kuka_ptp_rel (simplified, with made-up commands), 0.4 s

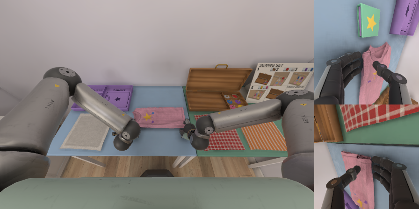R joints 80 43 -121 134 -58 -72 -10, 437 -181 816, 65 0 -76, -76 1 -65, 29, tips 0 -24 145, 23 22 147, 0 22 146, -23 22 146. L joints 89 17 -131 132 -83 -65 36, 435 143 819, 65 0 -76, 76 0 65, 28, tips 0 24 145, 23 -22 146, 0 -22 147, -23 -22 147. Torso joints 723. Base. Head 0 52. Camera 130 -1 1442, 62 0 -79, 0 -100 0

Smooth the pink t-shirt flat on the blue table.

R: PTP_REL {A1 2.35, A2 -1.64, A3 7.92, A4 3.67, A5 -20.01, A6 16.29, A7 16.64}
R: GRIP(28.5)
L: PTP_REL {A1 7.46, A2 5.08, A3 3.13, A4 5.13, A5 9.88, A6 14.64, A7 -11.28}
L: GRIP(28.1)
SET_torso({t1 0.9})
